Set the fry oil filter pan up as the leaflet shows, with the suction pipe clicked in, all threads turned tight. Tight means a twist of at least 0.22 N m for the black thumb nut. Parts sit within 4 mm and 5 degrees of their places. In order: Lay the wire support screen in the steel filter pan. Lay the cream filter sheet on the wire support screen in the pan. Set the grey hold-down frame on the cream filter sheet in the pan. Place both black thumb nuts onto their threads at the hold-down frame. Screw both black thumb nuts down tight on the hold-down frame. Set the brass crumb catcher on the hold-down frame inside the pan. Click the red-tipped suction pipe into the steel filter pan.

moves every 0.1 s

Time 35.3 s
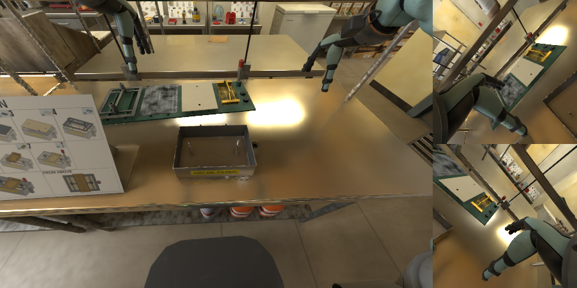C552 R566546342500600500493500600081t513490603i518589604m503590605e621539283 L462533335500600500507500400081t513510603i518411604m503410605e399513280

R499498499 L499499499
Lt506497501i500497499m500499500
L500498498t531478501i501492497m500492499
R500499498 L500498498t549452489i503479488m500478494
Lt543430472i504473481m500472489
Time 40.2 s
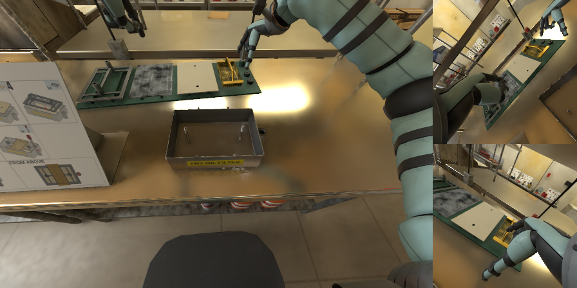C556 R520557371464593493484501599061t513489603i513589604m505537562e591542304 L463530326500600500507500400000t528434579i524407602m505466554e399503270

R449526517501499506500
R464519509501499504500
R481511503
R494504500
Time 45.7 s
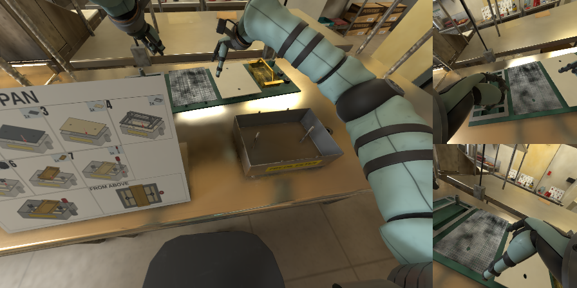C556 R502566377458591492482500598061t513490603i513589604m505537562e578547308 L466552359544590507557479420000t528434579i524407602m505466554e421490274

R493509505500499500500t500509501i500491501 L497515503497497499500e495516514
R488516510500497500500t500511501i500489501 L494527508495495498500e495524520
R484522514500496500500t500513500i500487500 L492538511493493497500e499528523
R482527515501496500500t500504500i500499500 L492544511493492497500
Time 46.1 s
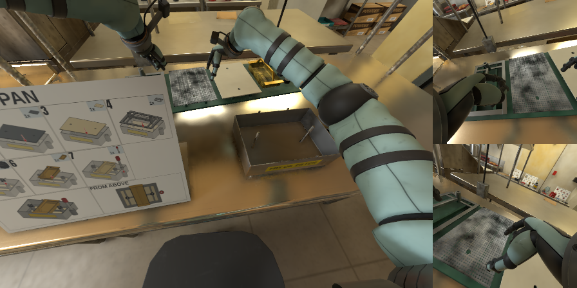C556 R497575382459591490477501597041t513503605i513575605m505537562e570551309 L464567363546589503563470428000t528434579i524407602m505466554e420499281

R482527514501497500500t500510500i500489500m501500499 L492544510493492498500
R486528509501498500500t500503500i500496500m501500500 L496541507494494498500
R490527505501498500500t500508500i500492500 L499536504497496499500
R494521501t501522497i501481498m500500498 L500526502499498500500
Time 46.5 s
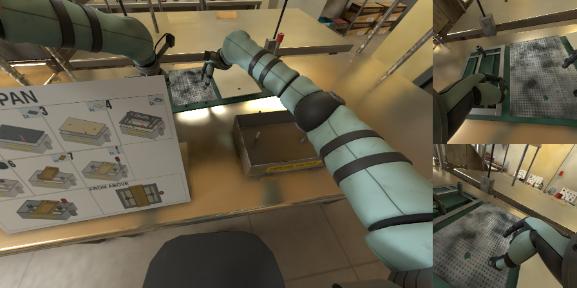C556 R491588386459591488474501596031t513509605i513569605m506537562e560556309 L462585366548588500567463436000t528434579i524407602m505466554e422509289

R497514498t500501500i500497500m499500500 L501515500
R500507498t500495500i500505500 L502506499
Rm500500501 L501501498
Ri499506500
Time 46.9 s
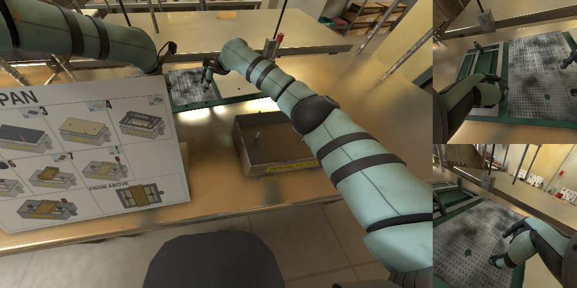C556 R490591386459591489474500597031t513509605i513569605m505537562e558558309 L462588366548588500567463436000t528434579i524407602m505466554e423511290

hold
R500498498
hold
R500497497
R500496496
hold
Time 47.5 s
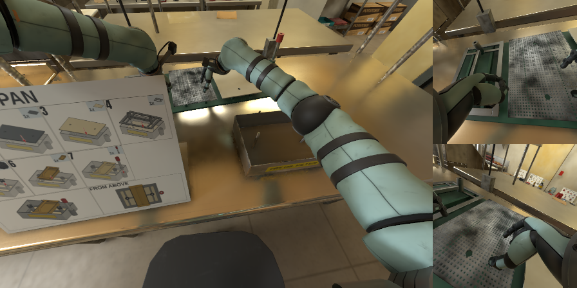C556 R490591386459591489474500597033t513508604i512570605m505537562e559558309 L462588366548588500567463436000t528434579i524407602m505466554e423511290

hold
hold
R501501499
R502504499
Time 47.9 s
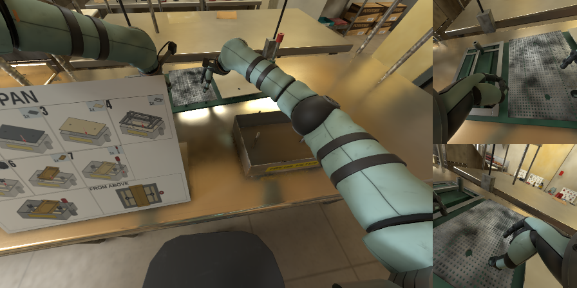C556 R490591386459591489474500597033t513508604i512570605m505537562e558558309 L462588366548588500567463436000t528434579i524407602m505466554e423511290

R501505498
R501504497
R502503495
R502503492t499499500
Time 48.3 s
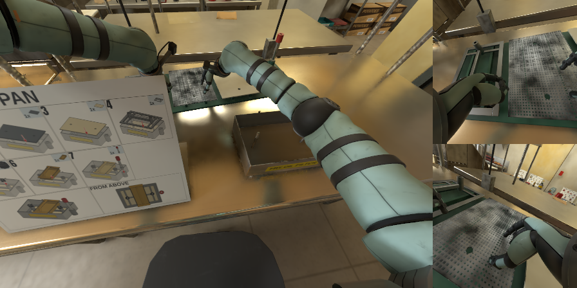C556 R491592386459591489474500597032t514510604i512572605m505537562e559559309 L462588367548588500567463436000t528434579i524407602m505466554e423511291

R502502490i500499500
R503502488500500500500
R504502486t498497500
R504502485t497496500i500498500
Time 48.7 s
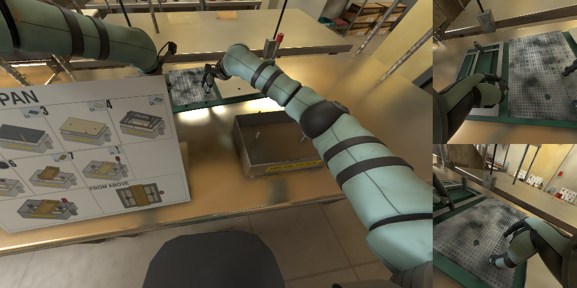C556 R492592382459591490474499597032t515510604i513572605m505537562e565561308 L462588366548588500567463436000t528434579i524407602m505466554e423512291

R504502485i500497500
R504502485t496495500
R504502486
R503501487t495495500
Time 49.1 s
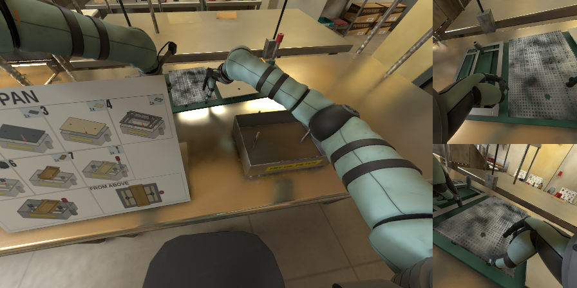C556 R493592376459591490474500597033t513508604i513570605m505537562e571563308 L462588367548588500567463436000t528434579i524407602m505466554e423511291

R503498492t495495500
R503495499t500499500
R507494509t502502500
R512495518i500501500
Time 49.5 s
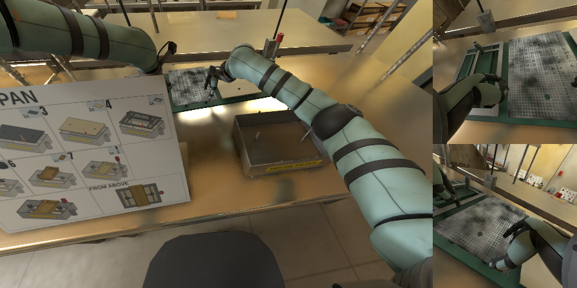C556 R496591378459591489474500597034t511507604i513569605m505537562e573562307 L462588366548588500567463436000t528434579i524407602m505466554e423511290

R515496523
R516497524t501501500
R514497521
R511498516
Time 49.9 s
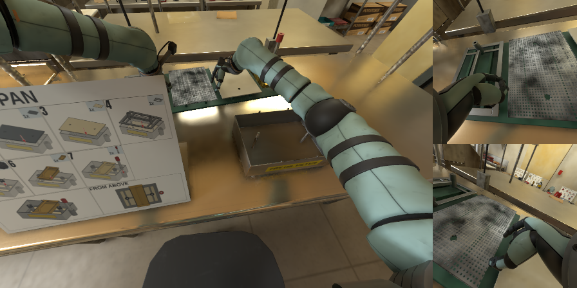C556 R501591387459590488474500596033t512508604i513570605m505537562e567560308 L462588366548588500567463436000t528434579i524407602m505466554e423511290

R505497508
R501498501
hold
hold
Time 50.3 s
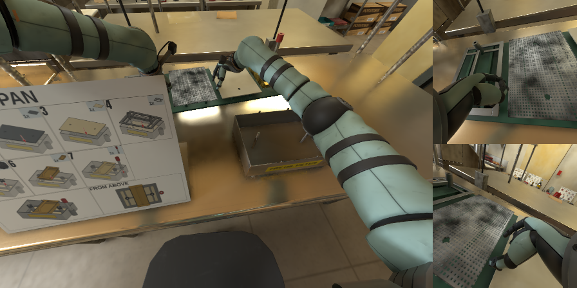C556 R503590390459591489474500597033t513508604i513570605m505537562e565559309 L462588366548588500567463436000t528434579i524407602m505466554e423511290

R501502499 L500501500
R501506500 L500505501500499499500
R500508500 L500507500
R500508499 L500506499
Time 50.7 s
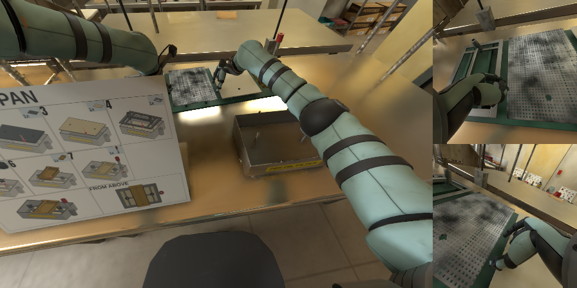C556 R503594390459591489474500597033t513508604i513570605m505537562e564560308 L462590367549587500568463437000t528434579i524407602m505466554e423513291

R500506497 L501506499
R499503497 L502505499
R497501497 L504502499
R496499496 L505499500
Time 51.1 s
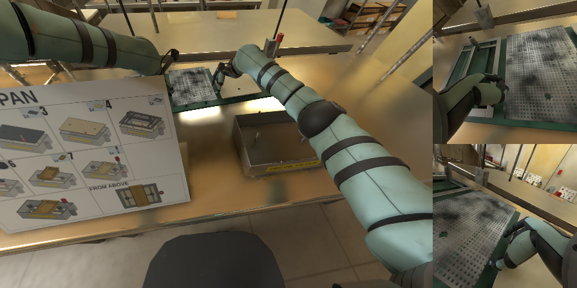C556 R502596390459591489474500597033t513508604i513570605m505537562e564561308 L464593367549587500568463436000t528434579i524407602m505466554e424514292

R497498495 L504498498
R499498494 L503498495
R501498491 L503498492i501501500
R502498487e512501499 L503498489
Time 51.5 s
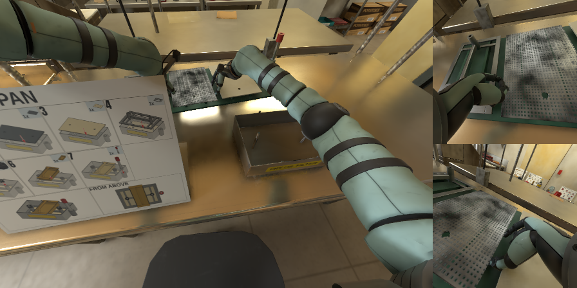C556 R501596388459591489474500597033t512508604i512571605m505537562e566562308 L465593365549587501568463437000t528434579i523405601m505466554e424513291

R503498485 L504498486i501503501e495501499
R504497484t502500500 L505498485i501504501
R504498484500500500500 L505498485
R503498485 L504498485i502504502
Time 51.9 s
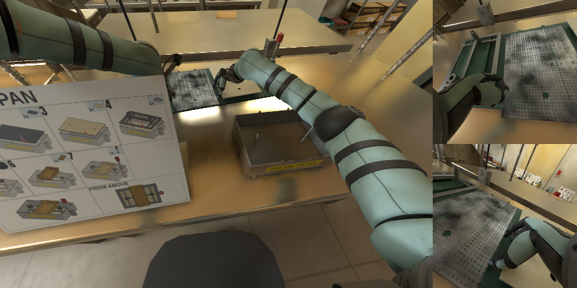C556 R503596381459591490474499597033t512508604i512571605m505537562e574563307 L466593359549587501568463437000t528434579i523407601m505466554e422511290

R503498486 L503498487
R504498488 L502498489500501500500i502504502
R504498494t503500500 L499498493i502504501
R504498501i501499501 L496498499
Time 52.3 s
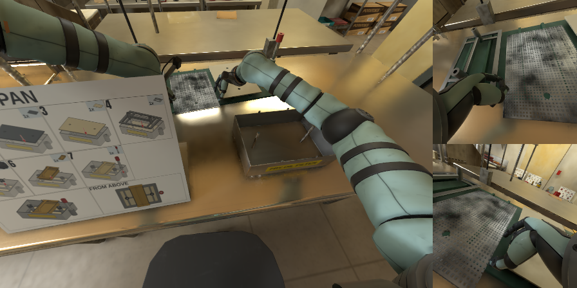C556 R505596379459591490474499597033t513508604i513571605m505537562e579564306 L466592356549587500568463436000t528434579i525409602m505466554e421509288

R501498509 L495498507
R497497514t500500501 L494498513
R496497517t499500500i500500499 L494498517
R496498518 L494498517i499498500
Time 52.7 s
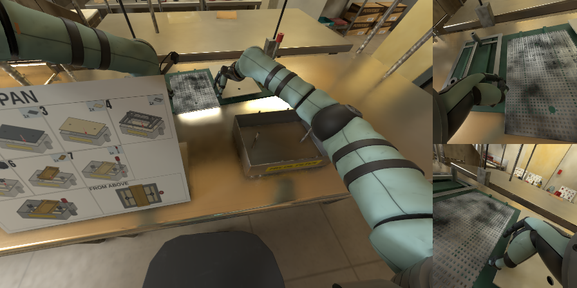C556 R504595386459591489474500597033t514508605i513570606m505537562e573562307 L464592363549587500567462436000t528434579i525410603m505466554e421512290

R496498516t499500500 L495498514
R497497511 L497498511i499498499
R499497504 L498498506
R500498500
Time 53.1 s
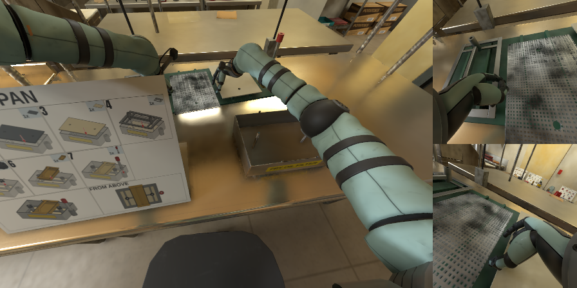C556 R502595390459591489474500597033t513508605i513570605m505537562e565560308 L462592367549587500567463436000t528434579i524408602m505466554e422515292

hold
hold
R501499498 L499499499
R501500499 L499500500
R499501499 L500501501501500501500
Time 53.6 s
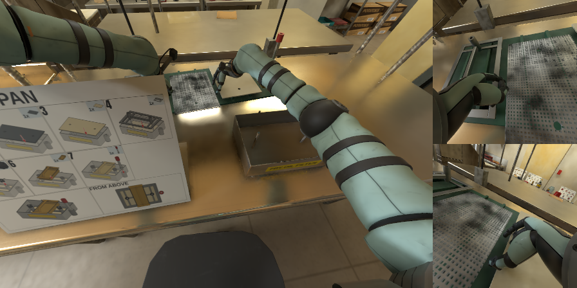C556 R503596391459591489474500597033t513508605i513570605m505537562e564560308 L462592367549587500567463436000t528434579i524408602m505466554e421516292

R498502498 L502502500
R497501497 L504501499
R497499496 L504500499
R497498496 L504499500
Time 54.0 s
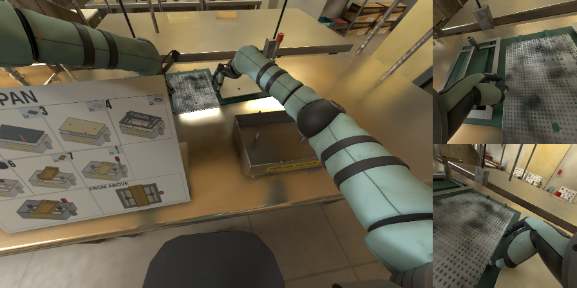C556 R501597390459591489474500597033t513508605i513570605m505537562e563561308 L463594368548588501568464436000t528434579i524408602m505466554e423516293

R496499497 L505498500
R496499497 L504498500
R496499496i500500501 L503498500
Li502502501
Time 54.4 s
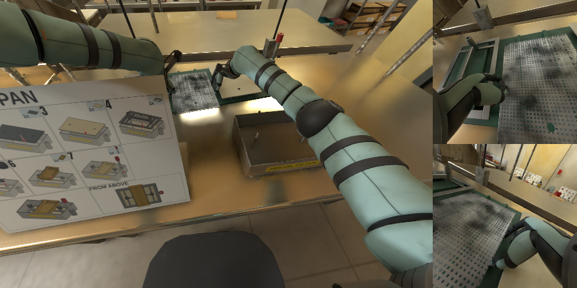C556 R500597390459591489474500597033t511508605i512571605m505537562e562561308 L464594368548588501568464436000t528434579i522405601m505466554e424517293

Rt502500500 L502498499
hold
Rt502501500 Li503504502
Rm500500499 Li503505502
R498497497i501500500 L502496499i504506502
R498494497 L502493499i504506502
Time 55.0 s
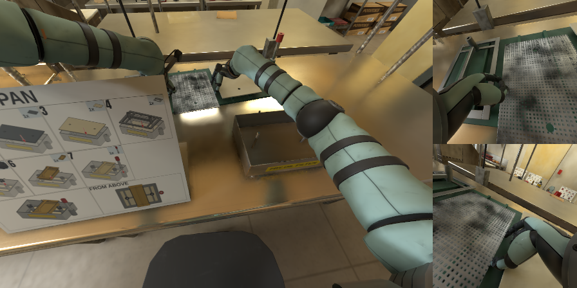C556 R500596390460591489474500597033t511508604i511571606m505537561e562560308 L465593368547588501568464437000t528434579i522405601m505466554e424516293

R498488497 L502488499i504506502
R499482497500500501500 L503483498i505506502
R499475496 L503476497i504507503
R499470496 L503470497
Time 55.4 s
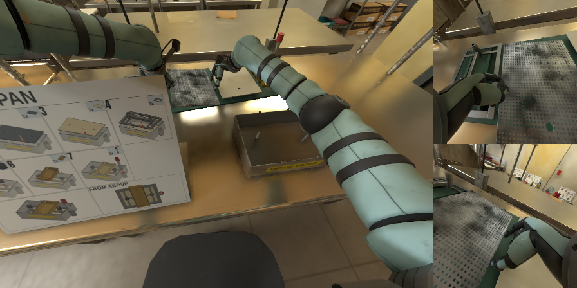C556 R500590390459591489475500597033t510509604i511571605m505537561e563558308 L465587368548588501568464437000t528434579i524407602m505466554e424513291

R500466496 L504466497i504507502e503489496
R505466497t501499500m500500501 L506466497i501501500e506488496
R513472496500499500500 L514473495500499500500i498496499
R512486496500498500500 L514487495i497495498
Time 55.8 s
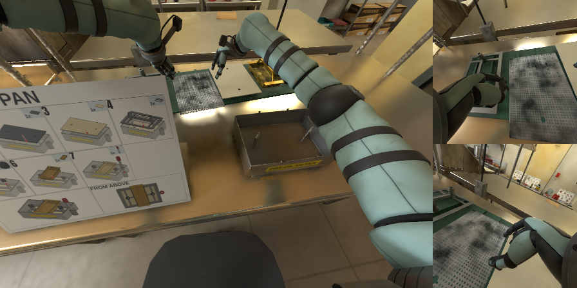C556 R503577389459591489473500596033t513508605i513571606m505537562e565552310 L469574367548588502569464437000t528434579i526410603m505466554e426507289

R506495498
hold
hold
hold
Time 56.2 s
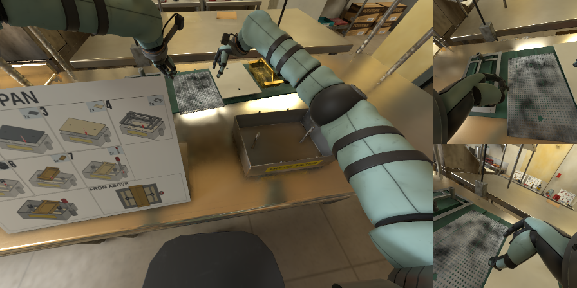C556 R504577389459591489473500596034t513508605i513571606m505537562e566551309 L470574367548588501569464437000t528434579i524408602m505466554e426507289

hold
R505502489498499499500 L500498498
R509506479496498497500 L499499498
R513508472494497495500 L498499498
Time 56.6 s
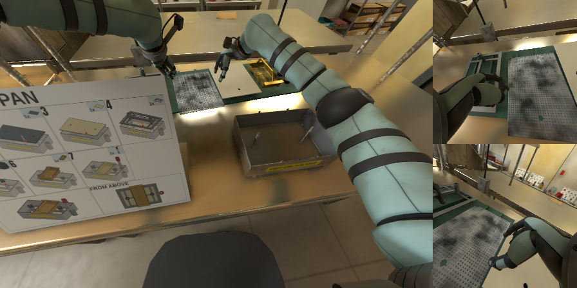C556 R506579383462591484471504596034t513508605i513571606m505537562e571553309 L469574367548588501569464437000t528434579i524408602m505466554e426507289

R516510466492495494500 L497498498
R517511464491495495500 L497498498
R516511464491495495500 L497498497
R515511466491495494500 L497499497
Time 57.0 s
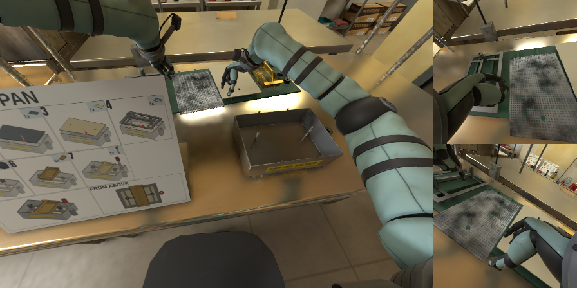C556 R513584368471591471465518592034t513508605i513571606m505537562e583556306 L468573366548588501569464437000t528434579i524408602m505466554e425507289

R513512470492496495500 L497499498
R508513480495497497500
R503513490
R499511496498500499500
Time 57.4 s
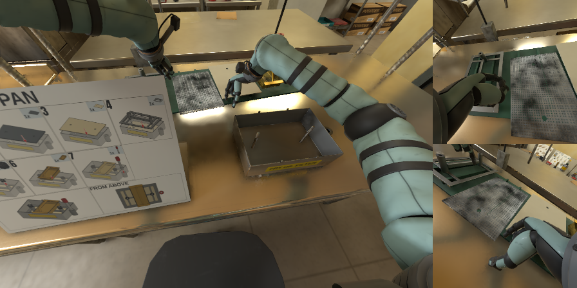C556 R516590361476591465463525590034t513508605i513571606m505537562e588558304 L467574366548588501569464437000t528434579i524408602m505466554e424507288

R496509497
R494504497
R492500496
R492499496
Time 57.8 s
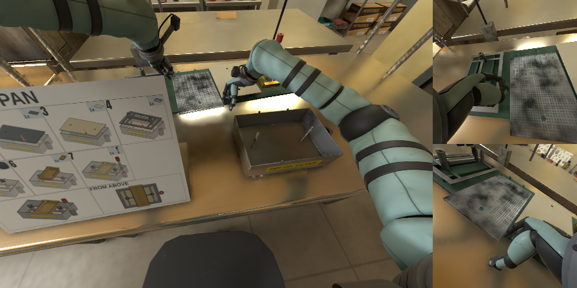C556 R514593360476590464464526590034t513508605i512571606m505537562e587559304 L467574366548588501569464437000t528434579i524408602m505466554e424507288

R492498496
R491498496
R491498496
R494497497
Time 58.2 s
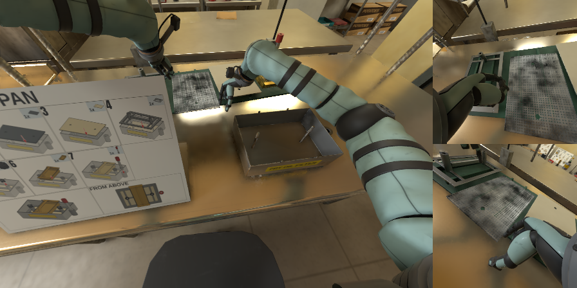C556 R510593359477590464464526590033t513508605i512570606m505537562e585559305 L467574366548588501569464437000t528434579i524408602m505466554e424507288

R497496499i501500499 L498499499500501500500
R499492501 L491503502500503500500
R500487504501500501500 L485508504500506500500
R498489512503502502500 L485512504500506500500
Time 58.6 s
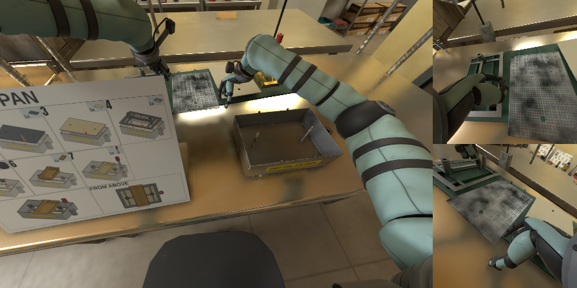C556 R510589361475590465464525590033t513508605i513570605m505537562e584558306 L463577368548588498565463433000t528434579i524408602m505466554e421509289

R496493521505504503500 L489513503500504500500
R494498529507506504500 L495513501500503500500
R492501534509508505500i499500501 L499512499
R492502536510509506500 L500512499500500500500
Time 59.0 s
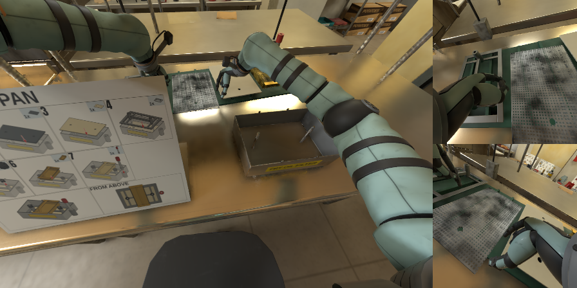C556 R506589375466591477472513595033t513508605i513571605m505537562e577559307 L461583369548588496562463431000t528434579i524408602m505466554e419514290

R492502536510509506500 L501511499
R493502531509508505500 L501509498
R495502523508506503500 L500507498
R497501511505504502500 L500503498
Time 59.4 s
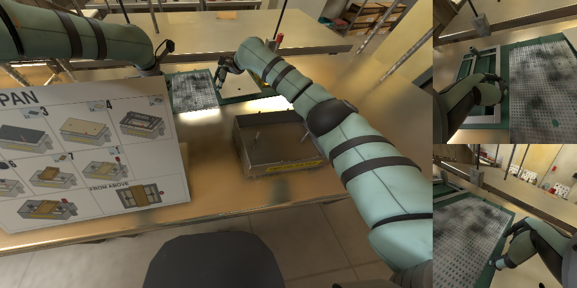C556 R503591388459591491481501598033t513508605i512570606m505537562e569560308 L461587369548588496562463431000t528434579i524408602m505466554e420516291

R499499502
hold
hold
hold
hold
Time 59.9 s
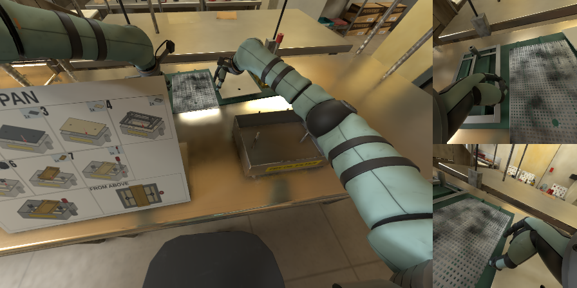C556 R503591389458591492482500598033t513508605i512570606m505537562e568560308 L461587369548588496562463431000t528434579i524408602m505466554e419516291

L501499499501499500500
R500499499 L501500499502498500500
R500499500500499500500 L501501499503498500500
R500499499 L501501499504498500500
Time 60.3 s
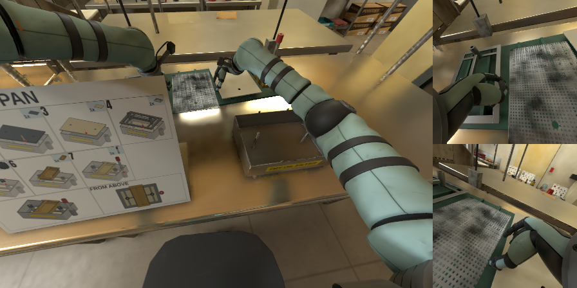C556 R503591389458591492482500598033t513508605i512570606m505537562e568560308 L461588369548588499563465431000t528434579i524408602m505466554e420515291

R500499499 L502502499505497500500
R501500500 L502502499505497500500
L501502498504497501500
R500499499 L502501499504497501500
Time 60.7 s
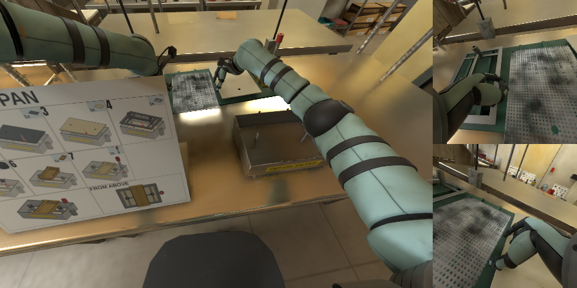C556 R503592390458591492481500598033t513508605i512570606m505537562e567560308 L462590369547588508567470432000t528434579i524408602m505466554e421514291

R500500499500499500500 L502501499504497500500
R500500499 L501502499504497500500
R500502499 L500504499
R500504498 L501505499501499500500e501508504
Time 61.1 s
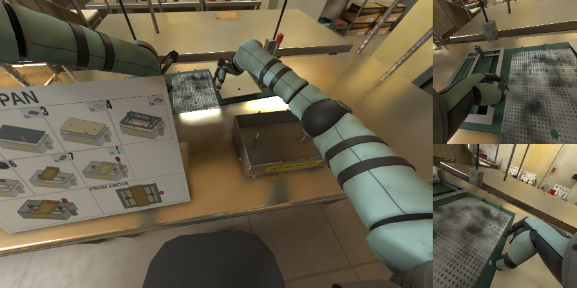C556 R503592390458591491480500598033t513508605i512570606m505537562e566560308 L462591370547587514569474433000t528434579i524408602m505466554e422513291

R500506498 L500506499501499500500e499511505
R500506498 L500506499
R499505498 L501505498
R498504497 L503504498
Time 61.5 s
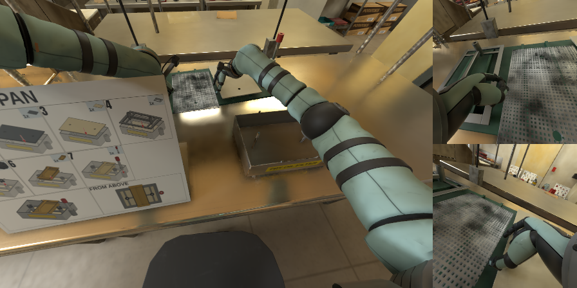C556 R503595390458591491480500598033t513508605i512570606m505537562e566562308 L463594370547587515570474433000t528434579i524408602m505466554e422515292

R498502497 L504503499
R498500498 L504501500
R497499498 L505499500
R496499497 L505499500
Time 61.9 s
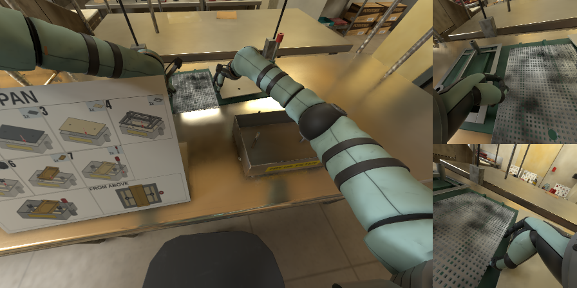C556 R502597390459591491480500598034t512508604i512570606m505537562e565562308 L465596370547587515570474433000t528434579i524408602m505466554e423516293

R496499497t501501500 L504499499
L504498499i501501501
R497499497i501500499
hold
